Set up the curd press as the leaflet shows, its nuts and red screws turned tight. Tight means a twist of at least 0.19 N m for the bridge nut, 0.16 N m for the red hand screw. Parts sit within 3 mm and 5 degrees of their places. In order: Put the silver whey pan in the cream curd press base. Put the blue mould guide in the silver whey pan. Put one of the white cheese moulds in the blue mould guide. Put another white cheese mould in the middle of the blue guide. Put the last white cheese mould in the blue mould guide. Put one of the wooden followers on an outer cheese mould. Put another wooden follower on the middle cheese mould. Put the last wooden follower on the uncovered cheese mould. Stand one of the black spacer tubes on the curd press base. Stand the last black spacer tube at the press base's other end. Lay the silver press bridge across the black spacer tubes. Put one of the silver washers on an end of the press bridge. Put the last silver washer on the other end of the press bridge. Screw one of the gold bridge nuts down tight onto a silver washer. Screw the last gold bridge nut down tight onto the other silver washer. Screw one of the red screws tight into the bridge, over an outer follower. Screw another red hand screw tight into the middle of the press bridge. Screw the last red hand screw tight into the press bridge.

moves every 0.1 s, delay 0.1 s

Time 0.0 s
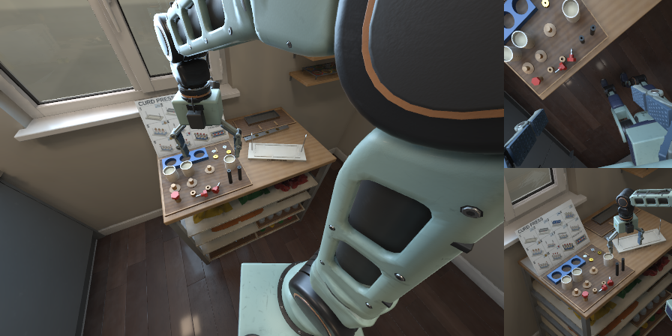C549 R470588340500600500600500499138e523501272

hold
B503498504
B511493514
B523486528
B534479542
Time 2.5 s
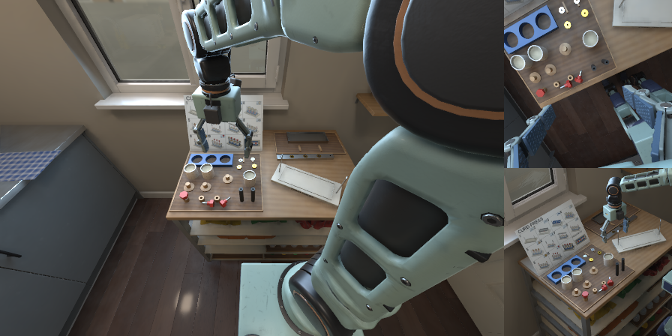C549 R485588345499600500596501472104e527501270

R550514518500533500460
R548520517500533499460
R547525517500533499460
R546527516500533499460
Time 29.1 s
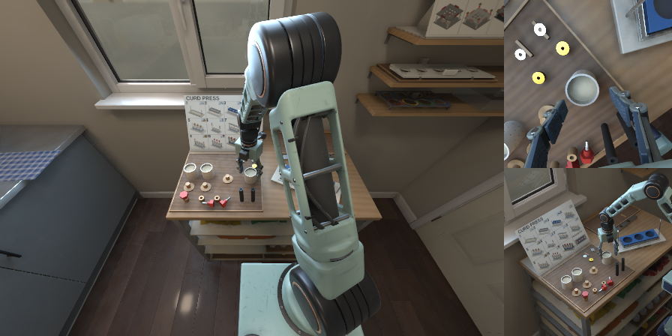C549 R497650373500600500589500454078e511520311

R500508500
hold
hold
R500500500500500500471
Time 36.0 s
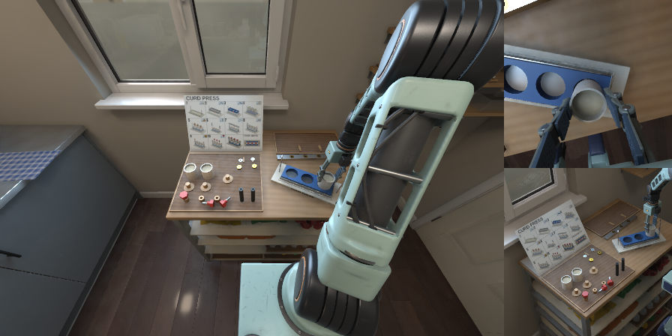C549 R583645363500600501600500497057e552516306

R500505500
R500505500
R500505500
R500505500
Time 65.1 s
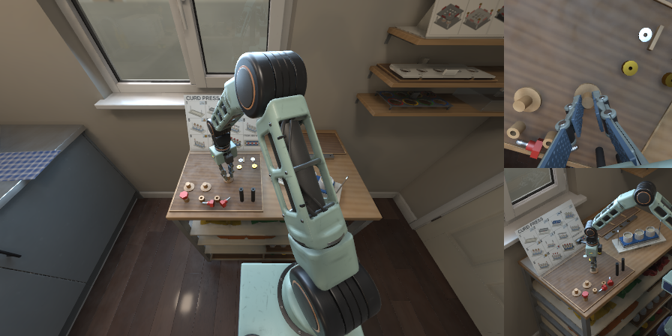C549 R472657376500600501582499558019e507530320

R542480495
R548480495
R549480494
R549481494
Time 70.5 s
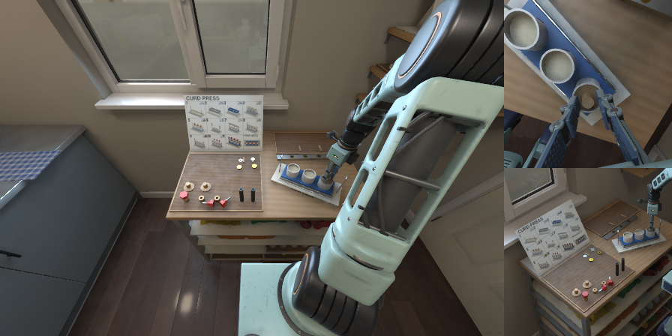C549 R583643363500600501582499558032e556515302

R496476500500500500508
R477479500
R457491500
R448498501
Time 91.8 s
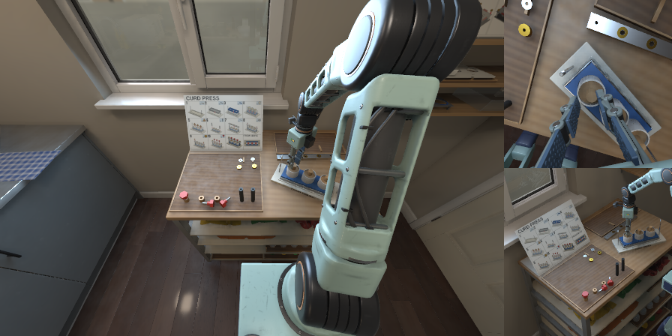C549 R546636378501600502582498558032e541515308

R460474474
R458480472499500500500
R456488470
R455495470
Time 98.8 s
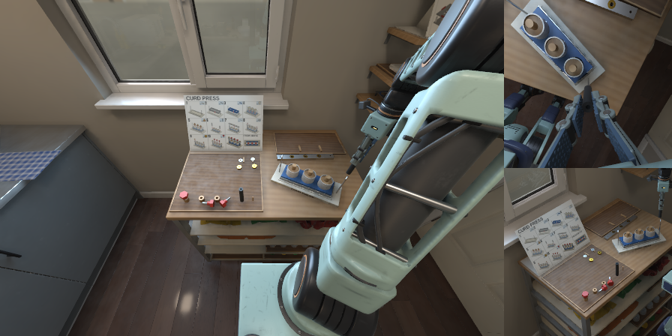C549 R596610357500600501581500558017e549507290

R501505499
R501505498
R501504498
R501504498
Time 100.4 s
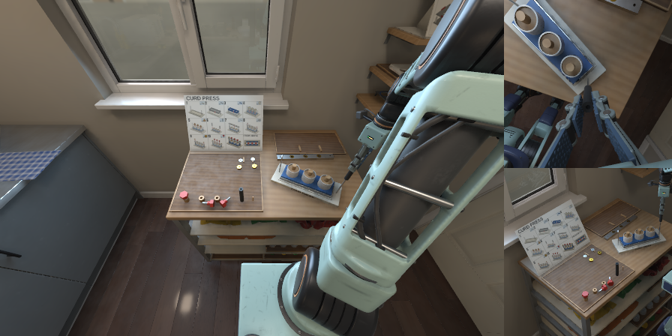C549 R597619356500600501581500558017e551508292

R500535500
R500538499
R500536499
R500531500
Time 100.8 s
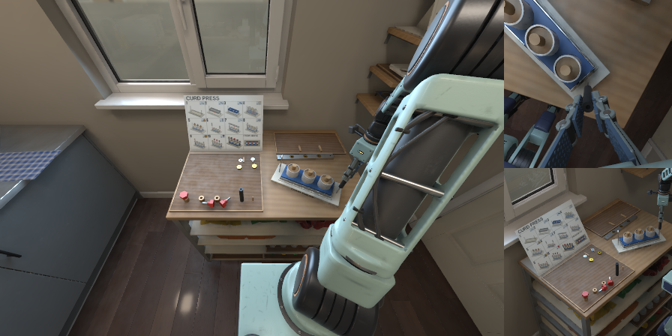C549 R597634356500600500582500558017e554512298

R500523500
R499516500
R499510500
R500505500
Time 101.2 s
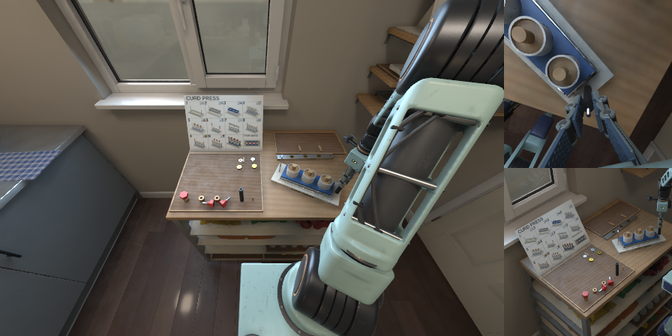C549 R597644356500600501582499558017e557515303

hold
hold
hold
R500500500500500500515
hold
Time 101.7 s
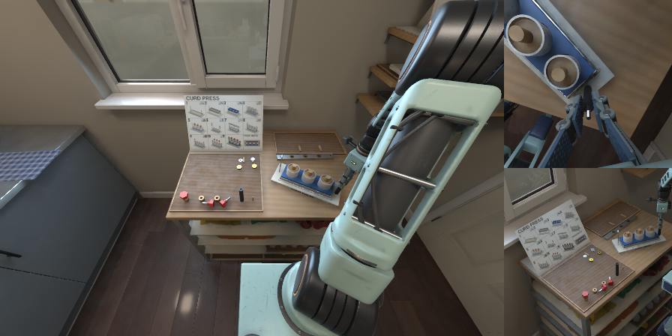C549 R597644356500600501582499558017e557516303

hold
hold
hold
hold
R500486500
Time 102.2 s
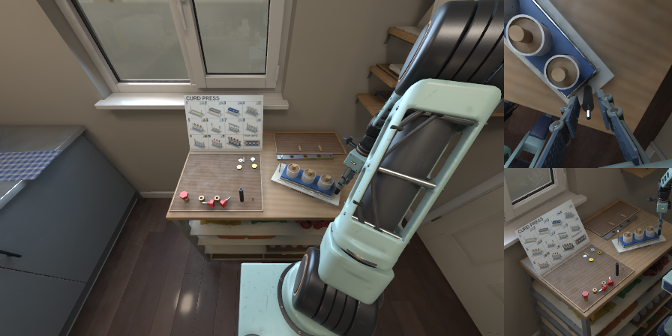C549 R597644356500600501582499558032e557516304

R500472500
R498458500
R495451500
R487449499
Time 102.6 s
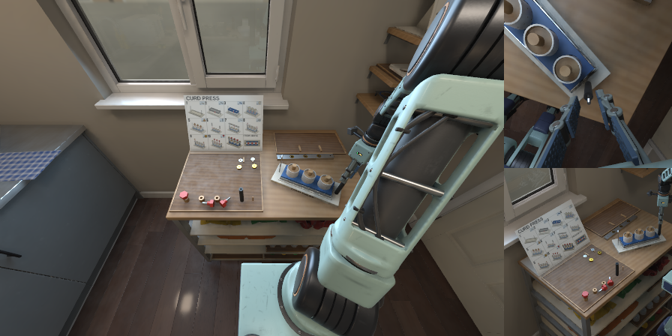C549 R596631356500600501581499558032e554512298

R478453498500500500508
R465464497
R454475496
R449489496
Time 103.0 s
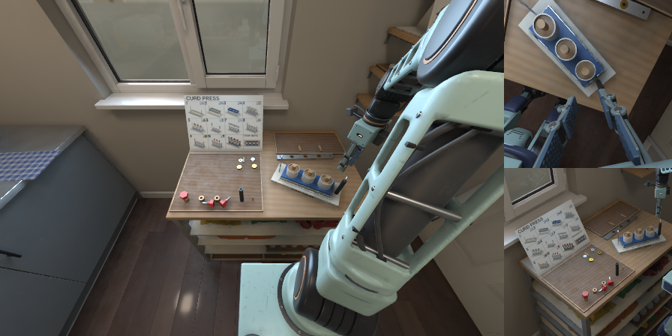C549 R585613355501600502581498558040e546505286

R447498496
R446504496499500501500
R446507496
R446509497
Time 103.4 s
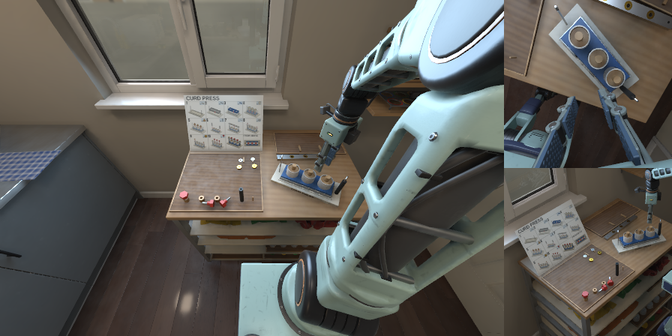C549 R561612353501600501581499558040e539502278

R447509497
R447509496
R448510496
R447511496
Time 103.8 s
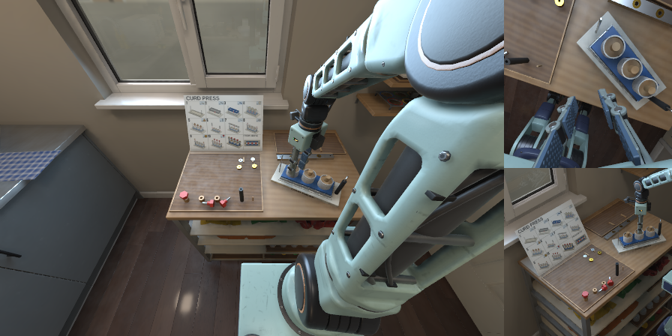C549 R538616352501600501582499558040e535501275

R447513496
R449513496
R448515496
R448517496
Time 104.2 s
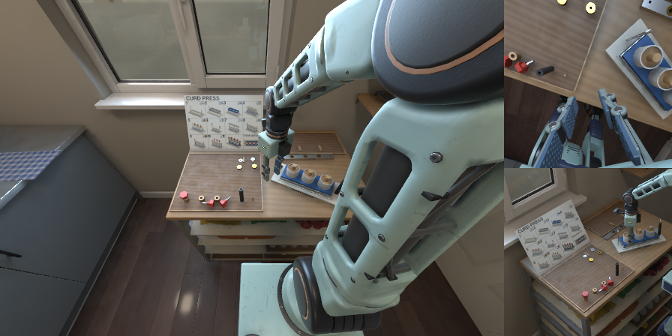C549 R515622350501600501582499558040e531502278

R450518497
R453518497
R458518497
R471518498
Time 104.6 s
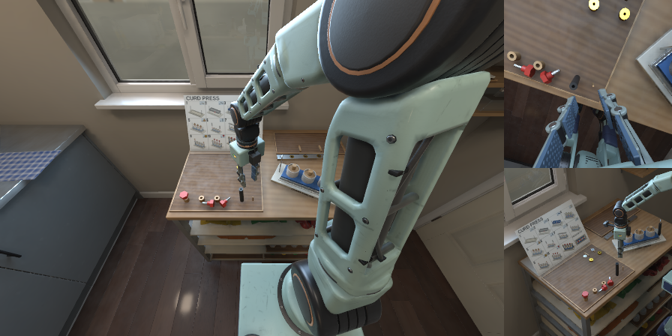C549 R494630348500600500582499558040e526504286

R486516499
R496509500
R500503500
R501500500
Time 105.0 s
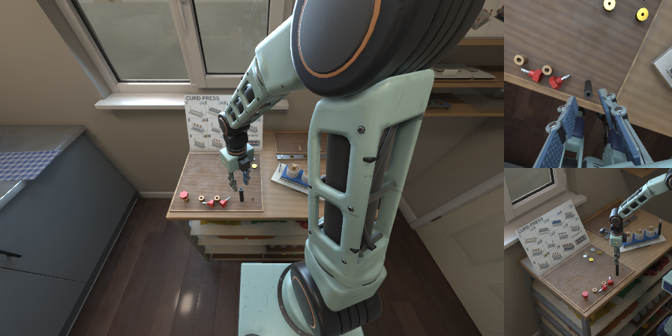C549 R488635348500600501582500558040e522507291

hold
hold
hold
R500509500
R500518501
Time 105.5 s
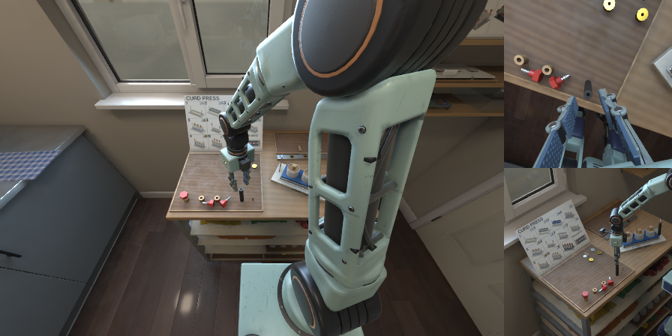C549 R488635348500600501581500558040e522507291

R500522501
R500521500
R500519499
R499516500
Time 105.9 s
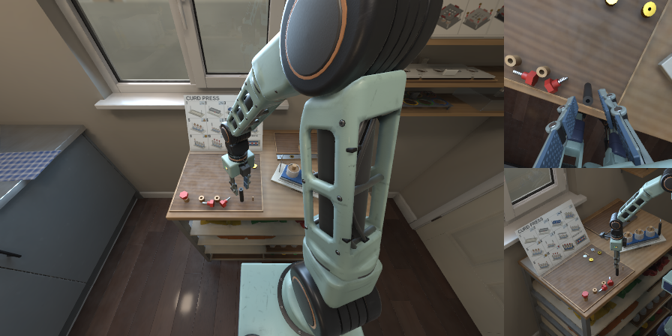C549 R488643348500600500582500558040e520509297

R499509500
R500502500
hold
R500500500500500500469
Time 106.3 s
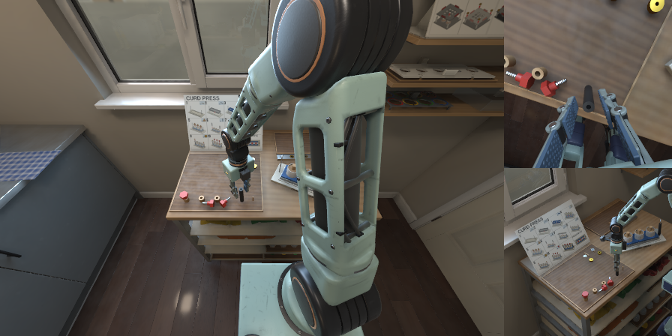C549 R488648348500600500582500558040e519511300

R500500500
hold
hold
hold
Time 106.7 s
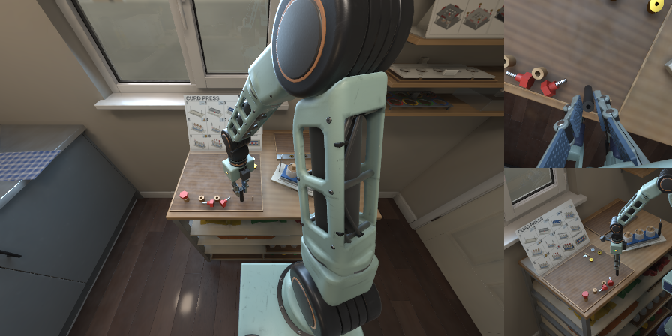C549 R488648348500600500582500558018e519511300

hold
hold
hold
R500488500
R500474500
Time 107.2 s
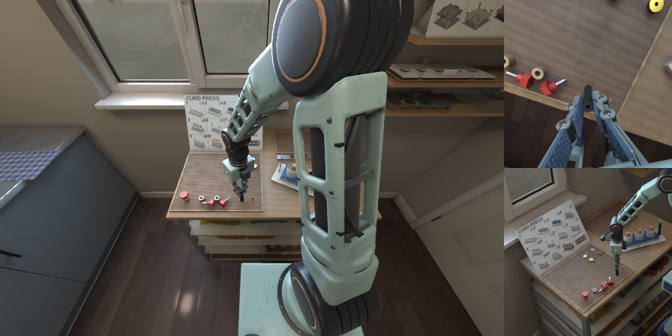C549 R488647348500600500582500558017e519511300

R501460501
R504454504
R514456513
R524463521
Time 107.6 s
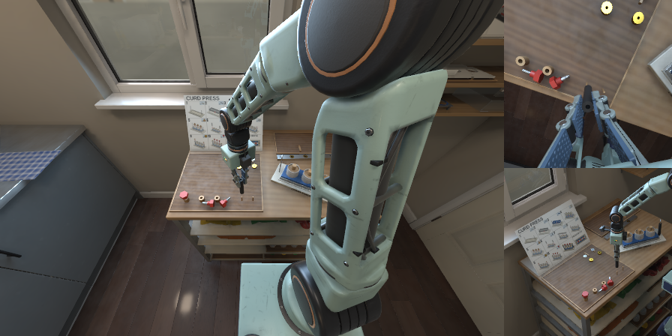C549 R489630349500600501581500558017e523506290

R531469527
R533473530
R533475530500500499500
R535476531
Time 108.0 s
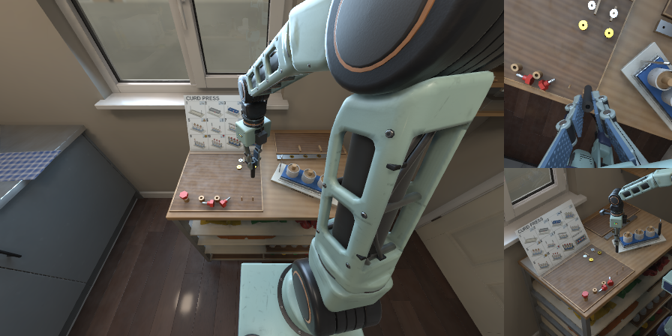C549 R502616361499600500581500558017e528505287

R535478532
R536480532
R537484533
R537488533
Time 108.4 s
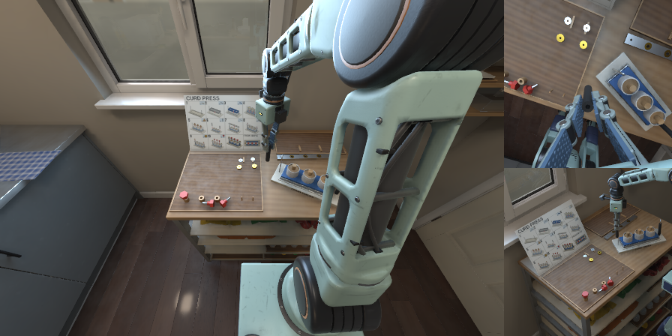C549 R518607375500600500581500558017e531506292

R536495532
R532502529
R521508519
R510512509
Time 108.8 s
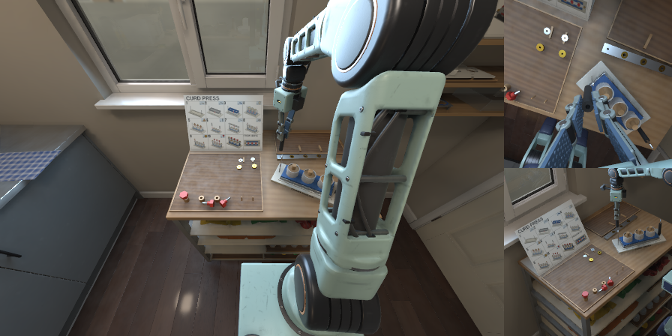C549 R532606388500600500581500558017e535511302

R503508502
hold
R500500500
hold
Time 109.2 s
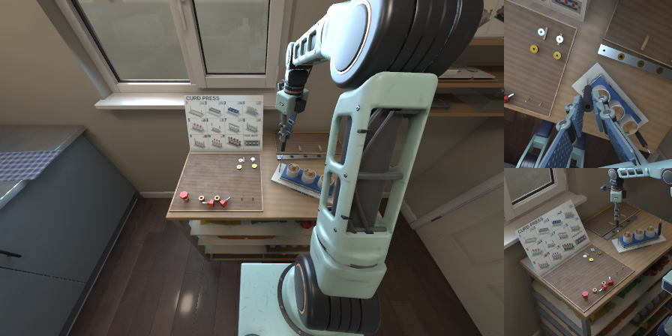C549 R534608389500600501581499558017e536512304

hold
R500502499
R501504498
R501505498
R501505498
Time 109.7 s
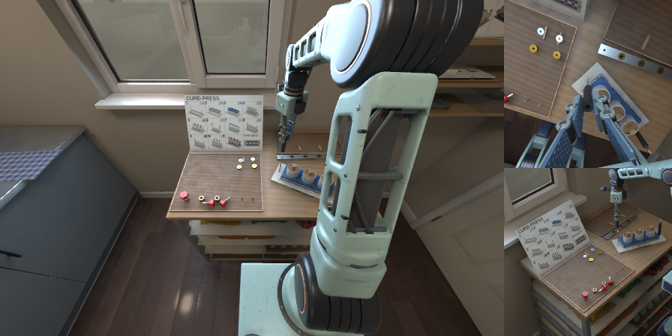C549 R534610388500600501581499558017e536512304

R501505498500500501500
R501505498
R501505498
R500505498
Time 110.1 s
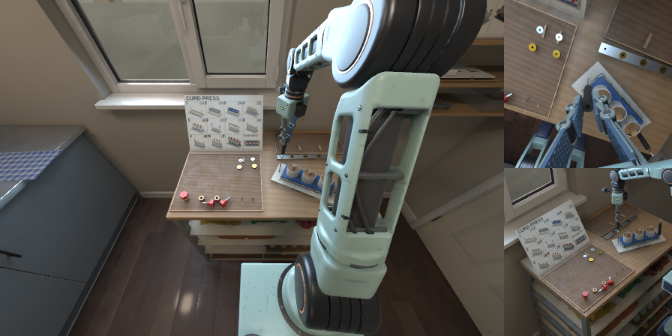C549 R534612387499600501581500558017e536512304

R500505499
R500506500
R500506500
R500505500
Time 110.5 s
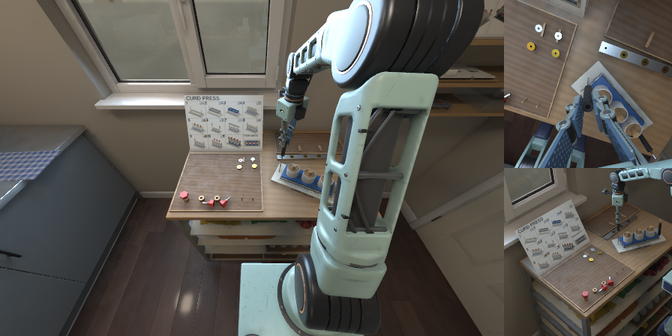C549 R534614387499600501581500558017e536513305

R500503500
hold
hold
hold
R500510500
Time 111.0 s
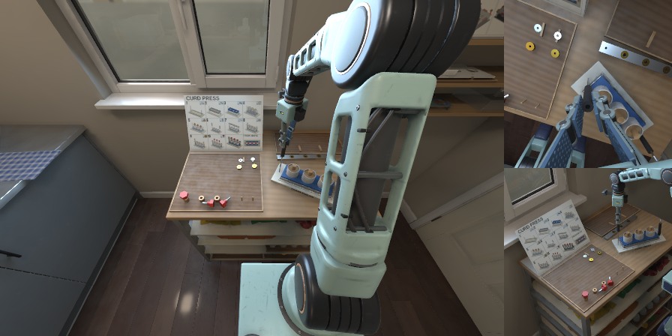C549 R534615387499600501581500558017e536513305

R500521499
R500531500
R500535500
R500538500
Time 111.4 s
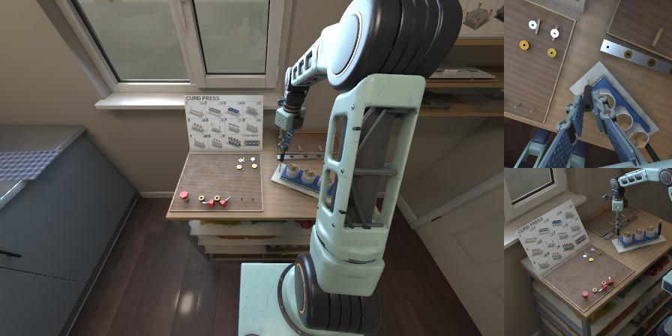C549 R534625387499600500581500558017e537515308

R500536500
R500530499
R500524499
R500516499
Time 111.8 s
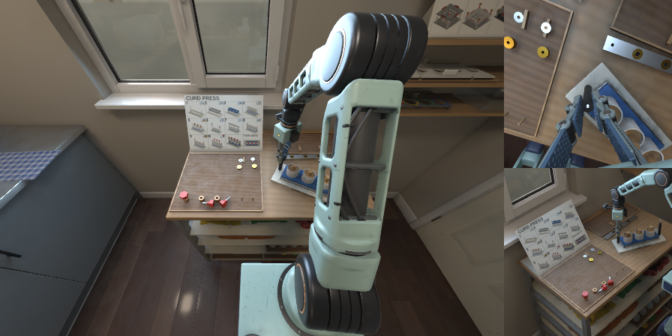C549 R535640387500600501581500558017e537519314

R500511499
R500505499
hold
hold
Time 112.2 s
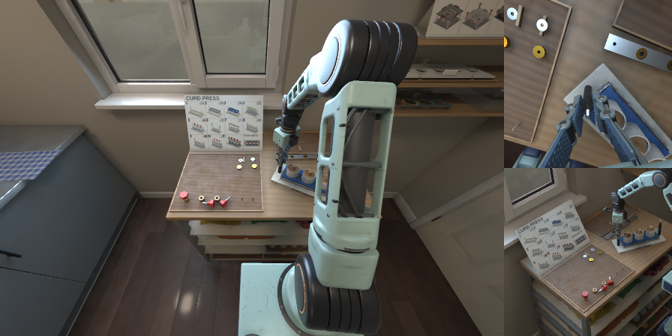C549 R535644387500600501581500558017e537521317

R500500499499500500515
hold
hold
hold
hold
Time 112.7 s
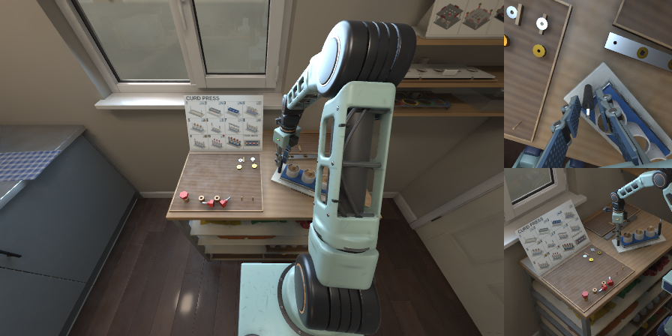C549 R535644387499600500581500558032e537521317

hold
R500487501
R500472501500499500500
R501458501500493500500
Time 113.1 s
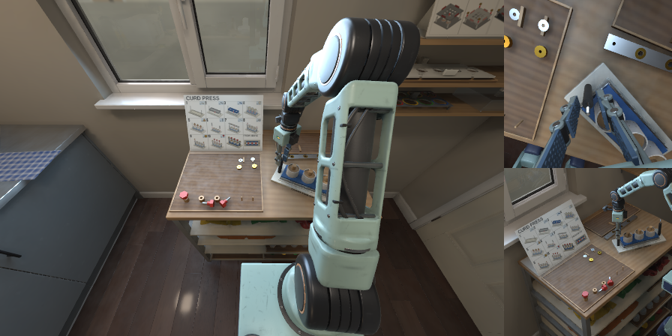C549 R535640387500600500581500558032e537521316

R504452503500487500514
R514454510500482500500
R524461518500478500500
R534479525500478500500
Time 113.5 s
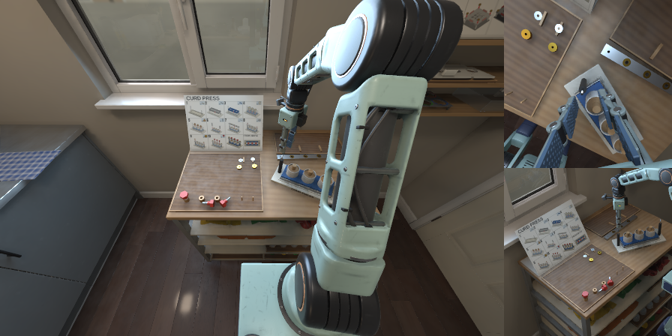C549 R539621390500600501567500574044e539516309

R540497529500478500500
R541514530500479500500
R540524530500481500500
R536532526500482499500
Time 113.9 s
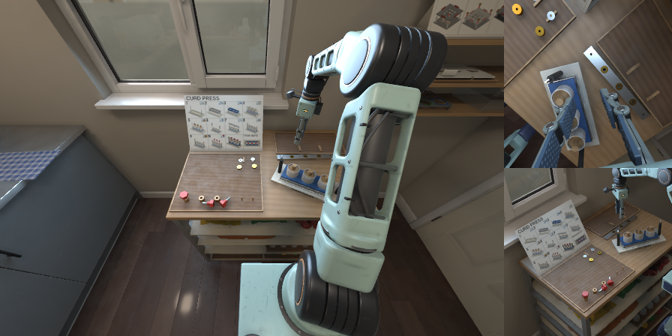C549 R555621402499600500540500592046e547523317

R532538524501482499500
R528544521501482500500
R524546518501483500500
R520546515501484499500
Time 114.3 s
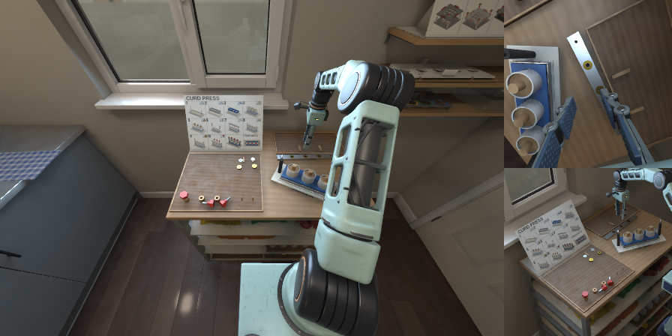C549 R568637412499600499514501599046e556538328

R516543512501486499500
R509533507502492500500
R504523503501497500500
R501511501501499499500
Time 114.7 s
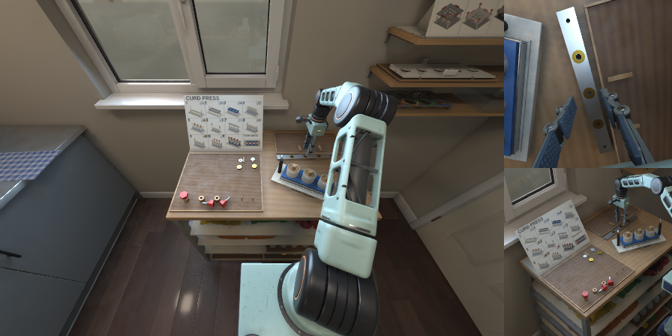C549 R574653416500600500498500600046e561551335

hold
hold
hold
R500505500500500500494
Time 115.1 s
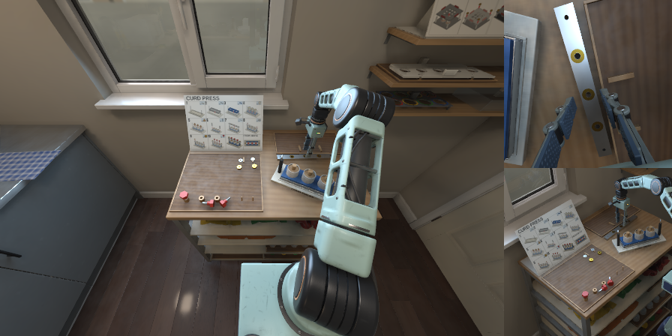C549 R574655416500600501497499600046e561552335

R500510500
R501513500
R500512500
R500509499
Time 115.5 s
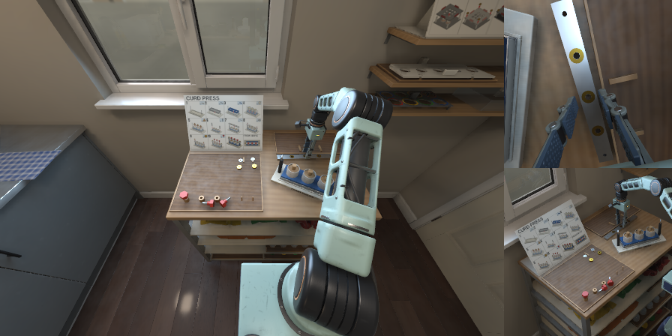C549 R574659416500600500497500600040e561554336

R500506499
R500503498
R500501496
R500500494
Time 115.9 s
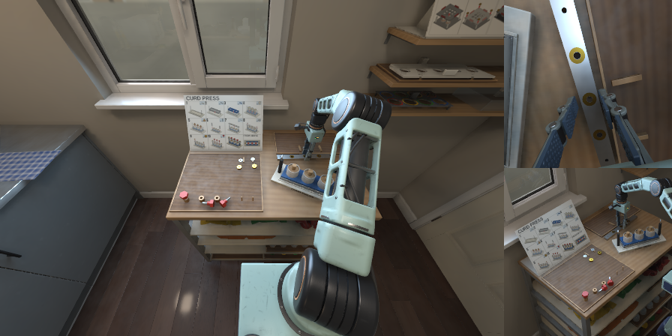C549 R574662415500600501497499600040e562555336

R500500494
R500504496
R501507498
R500507499
